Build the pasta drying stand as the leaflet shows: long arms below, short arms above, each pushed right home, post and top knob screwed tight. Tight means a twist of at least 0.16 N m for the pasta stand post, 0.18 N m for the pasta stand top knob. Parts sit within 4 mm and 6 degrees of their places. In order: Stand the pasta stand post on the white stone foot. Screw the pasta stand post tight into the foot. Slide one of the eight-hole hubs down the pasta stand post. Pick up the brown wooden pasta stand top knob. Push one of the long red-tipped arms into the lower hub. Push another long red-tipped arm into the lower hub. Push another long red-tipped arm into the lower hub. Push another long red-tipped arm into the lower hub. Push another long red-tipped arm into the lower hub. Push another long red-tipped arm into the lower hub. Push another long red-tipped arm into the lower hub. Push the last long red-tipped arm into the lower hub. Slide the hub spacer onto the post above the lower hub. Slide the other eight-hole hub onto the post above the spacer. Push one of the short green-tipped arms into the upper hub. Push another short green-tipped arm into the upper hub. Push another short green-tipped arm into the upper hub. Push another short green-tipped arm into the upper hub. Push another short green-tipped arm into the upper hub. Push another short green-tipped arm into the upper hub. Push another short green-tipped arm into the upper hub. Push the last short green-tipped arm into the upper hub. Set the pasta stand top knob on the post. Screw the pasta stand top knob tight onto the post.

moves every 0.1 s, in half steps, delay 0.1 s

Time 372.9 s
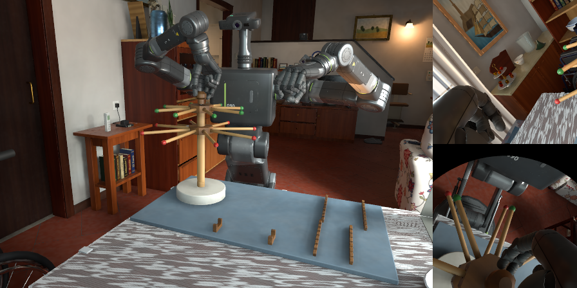C514 R488521510492596475530526592041t515518625i523574625m506575625r490540566l479539559e437488552 L549521466463591479579542544007t517469606i518437608m507457574r490460566l479461560e642522527

R494498506502388501500e542434512
R495496504502430501500e529460507
hold
hold
hold
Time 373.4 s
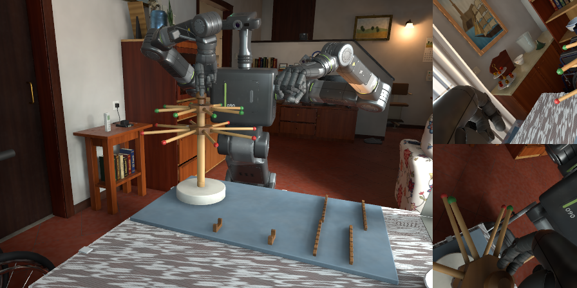C514 R488521510502597474490526596041t515518625i523574625m506575625r490540566l479539559e442479554 L549521466463591479579542544007t517469606i518437608m507457574r490460566l479461560e642522527

Rt500502500i500499500m500499500
Rt500506500i500495500m500495500
R501498503498502499500
Rt500505500i500495500m500495500
R498498503500506500500t500501500i500499500m500499500
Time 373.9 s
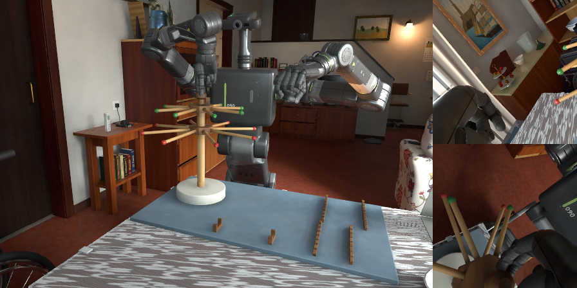C514 R488521510502597474491526596034t515522625i524571626m506571626r490540566l479539559e442479554 L549521466463591479579542544007t517469606i518437608m507457574r490460566l479461560e642522527

R498498503500512500500t500505499i500498499m500498499
R499498502500530500500t501510498i500496499m500496498r500500497l500501498
R501498503500552500500t502513497i499494499m500494498l501500497e493496507
R502498501500584500500t502511497r500500497l501500497
R502498501498608499500t502512498i499494499m500494499r500500497l501501498e478484524
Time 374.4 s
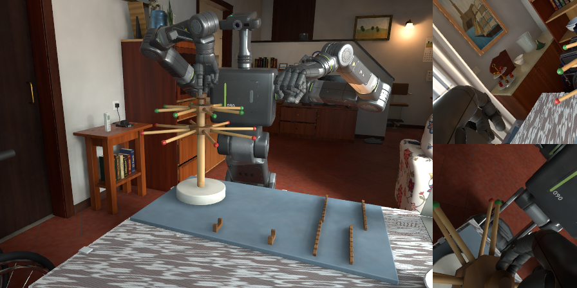C514 R488521510493597475524526594031t515524624i524570625m506571625r490540563l479539557e441478555 L549521466463591479579542544007t517469606i518437608m507457574r490460566l479461560e642522527

R502498501498622499500r500500497l500500498
R502498501498628499500t502511498i499493499r500500497l500500498e466474542
R501500498498626499500e460488541
R499500497498628499500t502512497m500494498r500501497l500501498
R499500497498628499500
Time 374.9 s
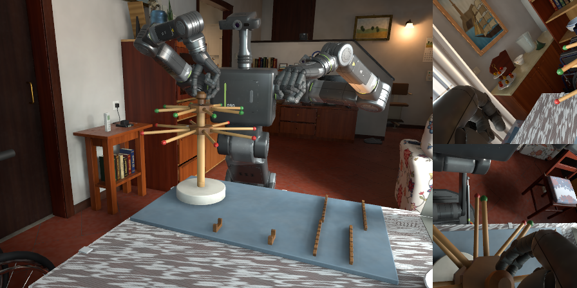C514 R488521510474596493593526526031t515524625i524570626m506570625r490540559l479540554e432475564 L549521466463591479579542544007t517469606i518437608m507457574r490460566l479461560e642522527

R497498498498628499500e481456559
R497498498498626499500r500501498l500501498
R497498498497628501500e516434565
R496500500499626502500e537428561
R496500500500624500500r499501499e560422559
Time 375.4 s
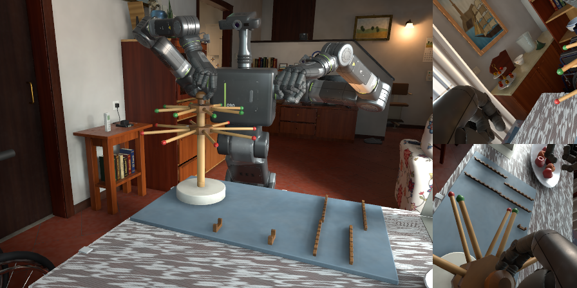C514 R488521510482596519567526431031t515524624i524570626m506570625r490542556l478541551e433462578 L549521466463591479579542544007t517469606i518437608m507457574r490460566l479461560e642522527

R494498501500622500500e563432547
R493498503499618502500e545460526
R493500503499618502500e525486502
R493500503500620500500e512504481
R492500505500622500500e506516464
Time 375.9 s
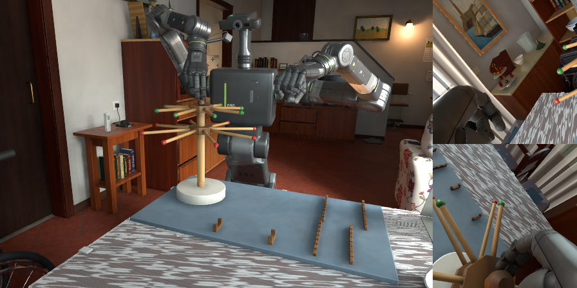C514 R488521510507597525477526406031t514524624i524570626m506570625r490542556l478541551e442453583 L549521466463591479579542544007t517469606i518437608m507457574r490460566l479461560e642522527

R494498506500624500500e508522450
R496500507502626501500e524516451
R496500507502626501500e541506457
R497500508502628501500e546506458
R497498508500628500500e544506461
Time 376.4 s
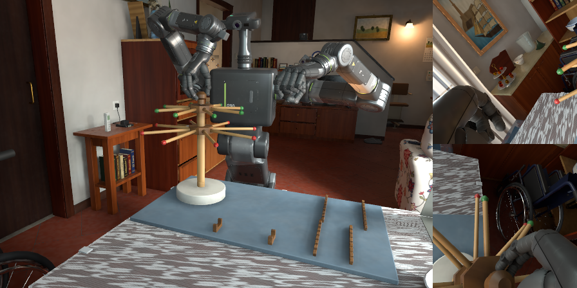C514 R488521510525597504405526484031t515524624i524570626m506570625r490542556l478541551e448456573 L549521466463591479579542544007t517469606i518437608m507457574r490460566l479461560e642522527

R497500508500628500500e546502468
R500500507500624500500t503512497i499494498m500495499r500501500e548498476
R501498506500592500500
R500498504501546498500
hold
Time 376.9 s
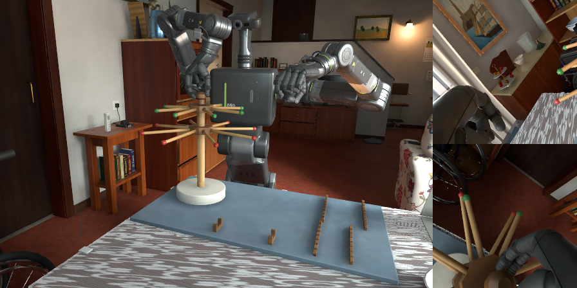C514 R488521510521597486418525552031t515524624i524570625m506570625r490543556l478541551e457456568 L549521466463591479579542544007t517469606i518437608m507457574r490460566l479461560e642522527

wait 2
Rt502508499i499496499m500497499
Rt500502500i500499500m500499500
R499498502500496500500t500499500i500501500m500501500
R499498502500488500500t500499500i500502500m500502500
R497500501500470500500t500498500i500502500m500502500
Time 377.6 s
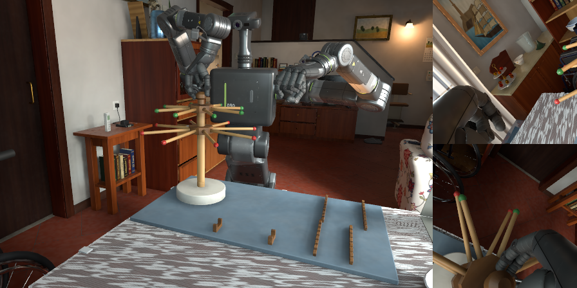C514 R488521510522597487418525551034t515522624i524571625m506571625r490543556l478541551e456456568 L549521466463591479579542544007t517469606i518437608m506457574r490460566l479461560e642522527

R497500501498448499500t500498500i500503500m500503500
R497498501498418499500t500498500i500502500e470502514
R498496499500392500500t500498500m500502500r500499502l500499502
R498496499500376500500i500501500r500498506l501498505e445512520
R499498497500372500500r500499504l500499504
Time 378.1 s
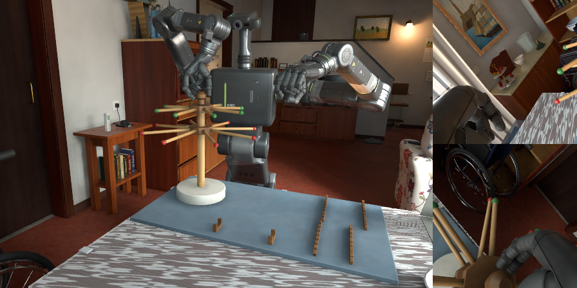C514 R488521510526597502404526493040t515519624i524574625m506574625r490542557l478541552e447458571 L549521466463591479579542544007t517469606i518437608m507457574r490460566l479461560e642522527

R499498497498372499500e431526515
R501498498500374500500r500498504l500500502
R504498500500372500500
R503500502500372500500e435552501
R503500502498374499500r500500502l501500502
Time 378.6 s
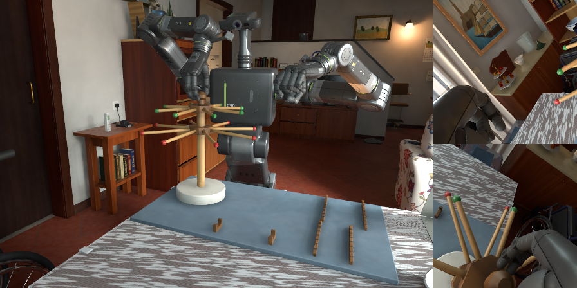C514 R488521510508596525470527408041t515519624i524574625m506575625r490539564l478540557e431467573 L549521466463591479579542544007t517469606i518437608m506457574r490460566l479461560e642522527

R503498502498374499500e450556492
R502498504498374499500r500501501
R501498506500372500500r500501501l500500501
R501500506500374500500e484558469
R501498506500374500500
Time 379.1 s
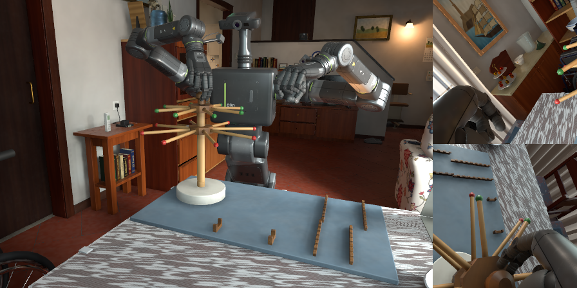C514 R488521510484596521558526423041t515519624i524574625m506575625r490540566l479540559e422481568 L549521466463591479579542544007t517469606i518437608m507457574r490460566l479461560e642522527

R503498507500372500500e512542458
R502498508500372500500
R499498509500372500500
R497498508500372500500e538530451
R496500507500374500500e543522454
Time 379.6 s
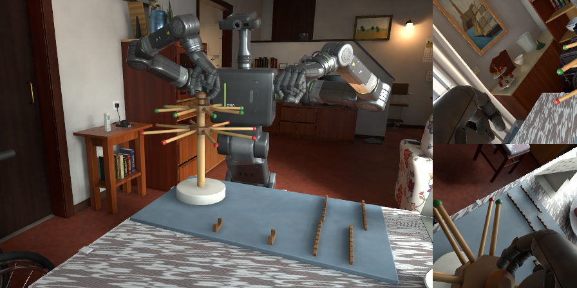C514 R488521510474596496596526514041t515519624i524575625m506575625r490540566l478540559e428491557 L549521466463591479579542544007t517469606i518437608m507457574r490460566l479461560e642522527

R497500508500374500500e546510461
R496498507500372500500e548484473
R494498506502372501500e548446495
R494496506501372503500e547424511
R494498506500382500500e542428515
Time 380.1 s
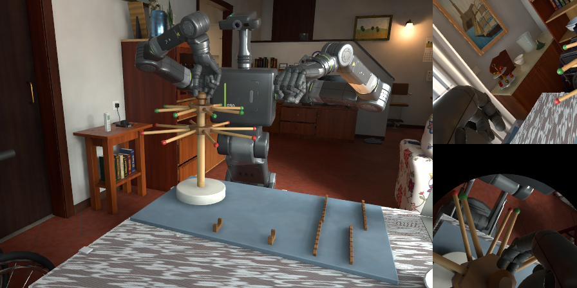C514 R488521510491597476534526590041t515519624i524575625m506575625r490540566l478540559e439484552 L549521466463591479579542544007t517469606i518437608m506457574r490460566l479461560e642522527

R495498504500420500500e527458510
hold
R497498501500492500500
R497498501
hold
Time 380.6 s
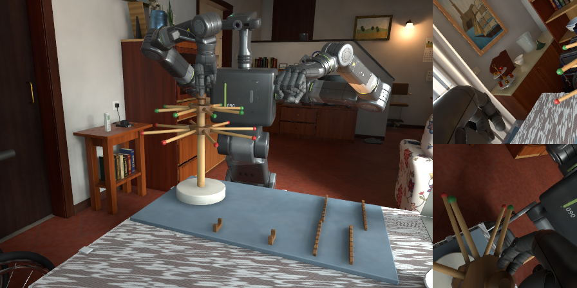C514 R488521510503597474490526596041t515519624i524574625m506575625r490540566l478540559e442479554 L549521466463591479579542544007t517469606i518437608m507457574r490460566l479461560e642522527

hold
R500498504500502500500t500505500i500495500m500495500
hold
R499498502500502500500t500505500i500495500m500495500
R497498501500504500500t500499500i500495500
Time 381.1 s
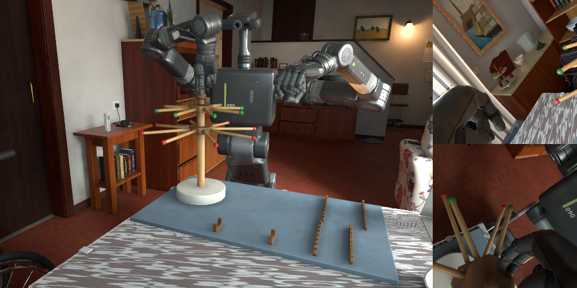C514 R488521510502597474491526596034t515522625i524571625m506571626r490540566l478540559e442479554 L549521466463591479579542544007t517469606i518437608m507457574r490460566l479461560e642522527

R499500502500506500500t500504499i499499500m500498499
R498500503500512500500t501508498i499497499m500496498r500500497l501500498
R499498502498528499500t501513498i499496499m500494498e497494505
R501498503498552499500r500500497l501500497
R502498501498584499500t501511498i499495499r500500497e485488516
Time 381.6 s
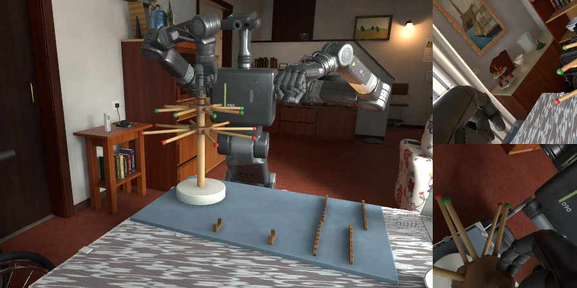C514 R488521510499597474504526597032t515524624i524570625m507570625r490540564l479540557e441478555 L549521466463591479579542544007t517469606i518437608m507457574r490460566l479461560e642522527

R502500501500608500500i499494499m499493498r500500497l500500498
R503498499500622500500r500500497l500500498e472482532
R503498499500628500500
R501498498498628499500r500501497l500501498
R501500498498626499500
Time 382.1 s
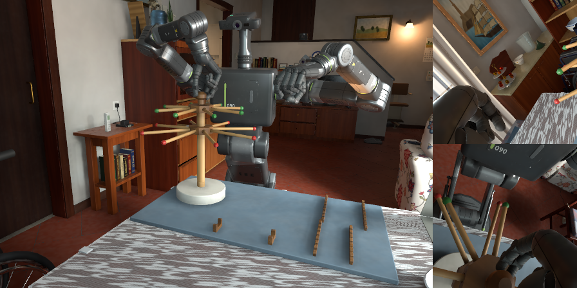C514 R488521510478597486580526554031t515524624i524570625m506570625r490540560l479540554e434475562 L549521466463591479579542544007t517469606i518437608m506457574r490460566l479461560e642522527

R499498497498626499500
R498498499498626499500r500501498l500501498e482460558
R497498498498626499500
R497498498500628500500e517434563
R496498500500626500500m501495499r499501499
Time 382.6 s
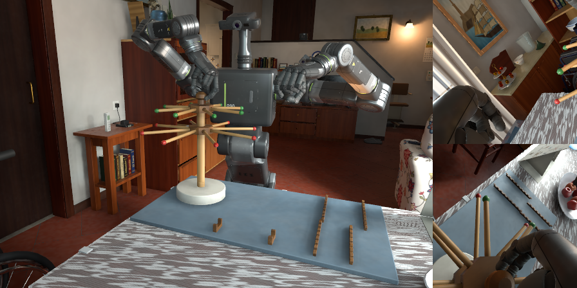C514 R488521510477597512586526456031t515523624i524570625m506570625r490542557l478541551e431465575 L549521466463591479579542544007t517469606i518437608m506457574r490460566l479461560e642522527

R496498500499626502500e560422559
R494500501499622502500e561436546
R493498503500620500500e549458527
R493500503500618500500e527482503
R493500503500618500500e515500484
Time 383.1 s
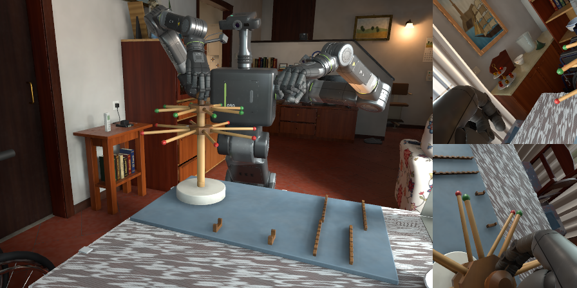C514 R488521510499596526506526404031t514524624i524570625m506570625r490542556l478542551e442452584 L549521466463591479579542544007t517469606i518437608m507457574r490460566l479461560e642522527

R492500505500622500500e508514465
R494500506500626500500e507522452
R494500506500628500500e517522447
R496500507502628501500e540508456
R497500508502628501500e542510456
